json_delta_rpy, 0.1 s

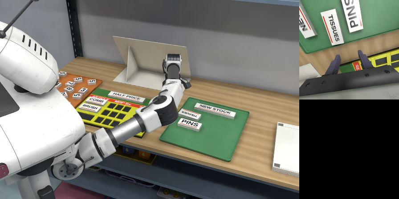R 842 166 956, 0 1 -100, -92 -40 -1, 54. Base. Camera -7 -773 1801, 51 67 -55, 79 -61 -1

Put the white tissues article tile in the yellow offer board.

{"arm": {"position": {"x": 14.4, "y": -13.4, "z": -4.0}, "rotation": {"roll": 0.0, "pitch": -0.1, "yaw": -0.4}}}
